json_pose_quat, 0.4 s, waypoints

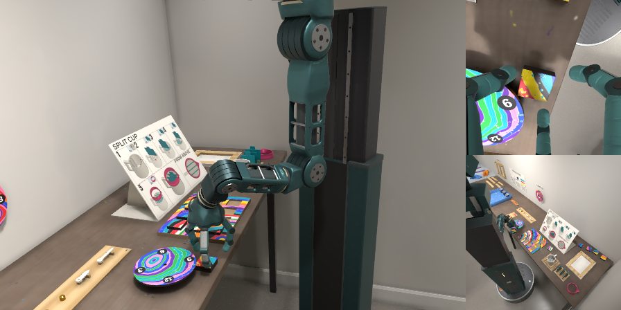R 334 -128 41, -1 0 -100, -13 99 0, 75, tips 0 -46 153, 39 22 153, -40 23 153. Base. Camera 888 521 602, -68 -66 -33, -68 73 -6
{"arm": {"position": [0.334, -0.128, 0.041], "rotation": [0.005, 0.067, -0.998, 0.001], "gripper": 0.075, "thumb": [0.000, -0.046, 0.153], "index": [0.039, 0.022, 0.153], "middle": [-0.040, 0.023, 0.153]}, "base": [0.000, 0.000, 0.000]}

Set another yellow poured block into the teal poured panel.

{"arm": {"position": [0.338, -0.128, 0.036], "rotation": [-0.001, 0.067, -0.998, 0.000], "index": [0.039, 0.023, 0.152]}}
